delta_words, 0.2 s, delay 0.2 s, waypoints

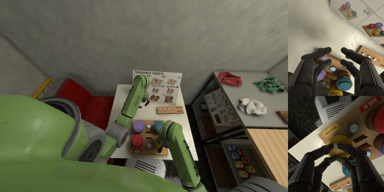R 125 690 120, 0 100 0, -84 0 55, 7, tips 18 -12 146, 18 11 146, -18 5 145, -18 -5 145. L -13 658 387, 0 100 0, 90 0 43, 23, tips 19 20 146, 18 -20 147, -18 -19 147, -18 20 146. Base. Camera 813, 0 82 58, 100 0 0

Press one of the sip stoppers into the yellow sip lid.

R up 2 tipaway 0 open 4t500497500i500503500m500503500r500497500 L right 0 ccw 1 open 1t500501501i500500500m500500500r500501500 B500500500
